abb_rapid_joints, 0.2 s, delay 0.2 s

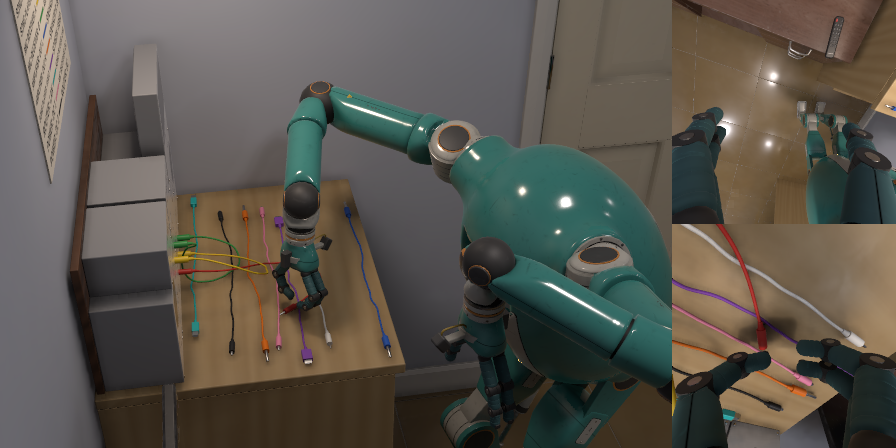R joints 93 83 -72 125 86 -71 -46, 444 -227 39, 12 10 -99, -37 93 5, 24, tips 0 -21 130, 12 20 131, -12 20 130. L joints 110 101 -53 122 -60 105 -35, 366 311 261, 0 0 -100, 0 -100 0, 126, tips 0 75 145, 12 -74 147, -12 -74 147. Torso joints 401. Base. Camera 980 1171 1305, -33 -74 -58, -91 42 -1
T_ROB_R: MoveAbsJ [92.9,83.3,-72.4,125.4,85.6,-71.1,-46.1], vmax, fine, tool0;
T_ROB_R: g_MoveTo 24.3;
T_ROB_R: Set_thumb [0.0,-21.5,129.5];
T_ROB_R: Set_index [11.5,20.0,130.5];
T_ROB_R: Set_middle [-11.5,19.8,130.3];
T_ROB_L: MoveAbsJ [110.4,100.7,-53.4,122.5,-60.4,105.4,-35.3], vmax, fine, tool0;
T_ROB_L: g_MoveTo 126.1;
T_ROB_L: Set_thumb [0.0,75.1,145.4];
T_ROB_L: Set_index [11.5,-74.0,146.6];
T_ROB_L: Set_middle [-11.5,-74.0,146.6];
Set_torso [400.9];
Set_base [0.0,0.0,0.0];

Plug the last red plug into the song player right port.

T_ROB_R: MoveAbsJ [90.1,82.0,-74.5,120.6,84.7,-72.2,-48.8], vmax, fine, tool0;
T_ROB_R: g_MoveTo 16.8;
T_ROB_R: Set_thumb [0.0,-17.5,128.5];
T_ROB_R: Set_index [11.5,17.0,130.0];
T_ROB_R: Set_middle [-11.5,16.8,129.8];
Set_base [0.1,0.0,0.0];
